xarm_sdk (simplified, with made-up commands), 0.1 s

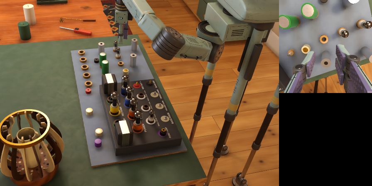R 592 -159 162, 0 1 -100, -38 -92 -1, 37. Base. Camera 881 1125 952, -22 -73 -65, -97 24 6
arm.set_servo_cartesian([592.1, -159.3, 161.6, -179.6, 0.3, -22.3])
arm.set_gripper_position(261)
base.move(0.0, 0.0, 0.0)

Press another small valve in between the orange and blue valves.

arm.set_servo_cartesian([595.4, -203.5, 139.6, -180.0, 0.0, -22.4])
base.move(-0.2, -0.1, 0.0)
